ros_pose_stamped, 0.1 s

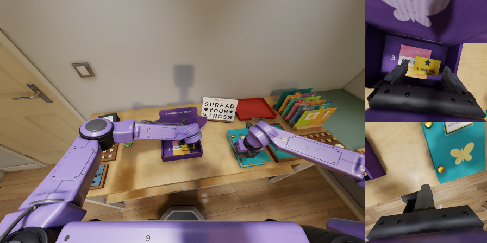R 390 -284 932, 8 0 -100, -1 -100 0, 0. L 492 -28 878, 34 5 -94, 15 -99 0, 87. Base. Head 0 50. Camera 127 -1 1503, 64 0 -77, 0 -100 0
right_pose: {position: {x: 0.3904, y: -0.2839, z: 0.9320}, orientation: {x: -0.999, y: 0.003, z: -0.041, w: 0.001}}
right_gripper: {position: 0.0000}
left_pose: {position: {x: 0.4923, y: -0.0281, z: 0.8780}, orientation: {x: -0.982, y: -0.073, z: -0.173, w: 0.013}}
left_gripper: {position: 0.0869}
base: {forward: 0.0000, left: 0.0000, turn_left: 0.000}
head: {pan: 0.000, tilt: 0.874}

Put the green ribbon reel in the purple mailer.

right_pose: {position: {x: 0.3901, y: -0.2834, z: 0.9323}, orientation: {x: -0.999, y: 0.003, z: -0.041, w: 0.000}}
left_pose: {position: {x: 0.4921, y: 0.0217, z: 0.9075}, orientation: {x: -0.976, y: -0.135, z: -0.172, w: 0.023}}
head: {pan: -0.002, tilt: 0.874}
